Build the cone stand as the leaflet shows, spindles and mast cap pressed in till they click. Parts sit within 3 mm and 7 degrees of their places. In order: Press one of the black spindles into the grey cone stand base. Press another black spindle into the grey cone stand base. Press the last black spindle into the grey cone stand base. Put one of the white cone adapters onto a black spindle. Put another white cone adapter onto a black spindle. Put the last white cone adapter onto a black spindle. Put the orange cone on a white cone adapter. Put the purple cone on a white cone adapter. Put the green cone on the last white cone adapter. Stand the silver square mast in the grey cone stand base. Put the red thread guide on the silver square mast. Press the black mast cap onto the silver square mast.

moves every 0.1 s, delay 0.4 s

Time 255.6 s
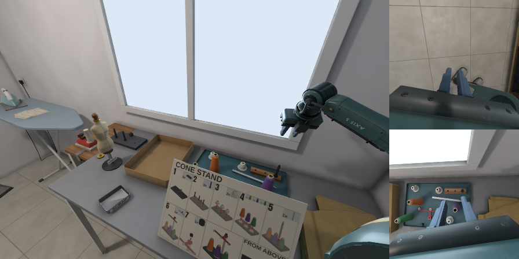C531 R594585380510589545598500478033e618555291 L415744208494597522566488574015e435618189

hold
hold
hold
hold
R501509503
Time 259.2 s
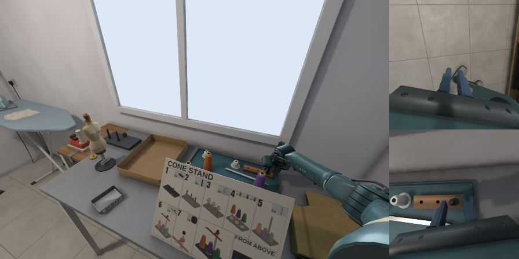C531 R598651397511588546597500477029e600582300 L415744208494597521566488574015e436618189

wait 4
R500499501
hold
hold
hold
R500492500
R500482499
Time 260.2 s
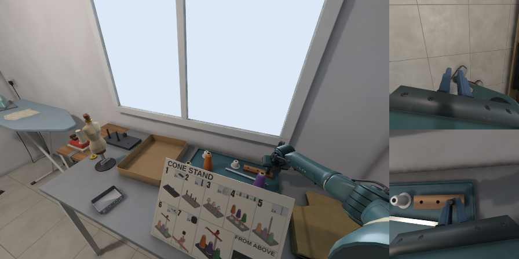C531 R598650397511588546597500477010e600582300 L415744208494597521566488574015e436618189

R501468495
R502459490
R504453485
R505450481
R505448479499501500500
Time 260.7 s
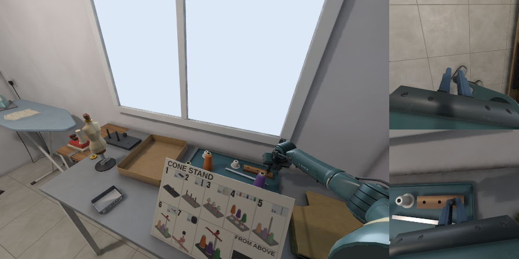C531 R598645397511588546597500477010e602580300 L415744208494597521566488574015e436618189

R505449479
R505449480500501501500
R505450480500501501500
R505454481
R504461484
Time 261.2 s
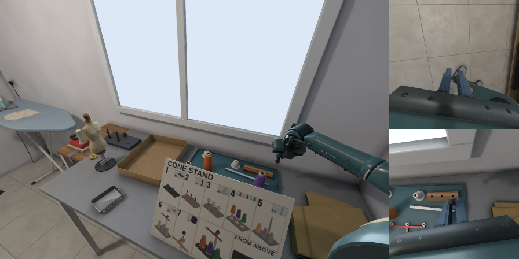C531 R601620388512588546597499476010e615568292 L415744208494597521566488574015e436618189

R503471489
R502481493
R501491497
hold
hold
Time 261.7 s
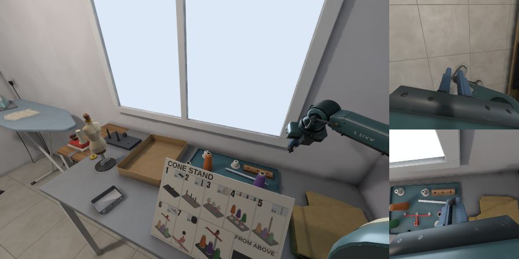C531 R603596379512588546597500475010e623552284 L415744208494597521566488574015e436618189

B501501501
R500500500 B505504507
B512510518
B520518531
B527526542
B533531550
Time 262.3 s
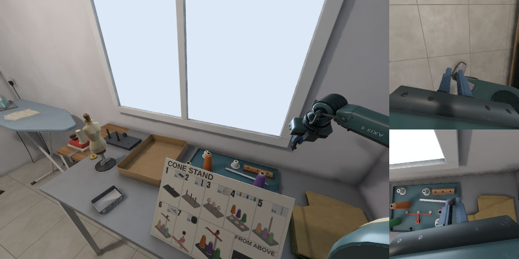C531 R603592377512588545597500475010e624549282 L415744208494597521566488574015e436618189

B536535556
B538536559
B536535557
B534532554
B529528546
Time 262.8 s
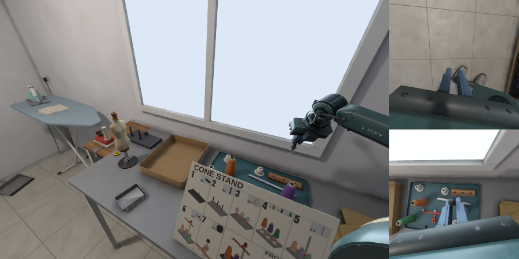C531 R603592377511588545597500475010e624549282 L415744208494597522566488574015e436618189

B523522536
B516515525
B508506512
B507501509
B517500519
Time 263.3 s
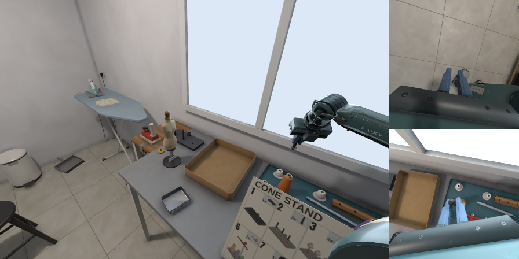C531 R604592377512588545597500475010e625549282 L415744207494598521566488574015e437618188

B532502535
B546504549
B557505560
B562505566
B561506566
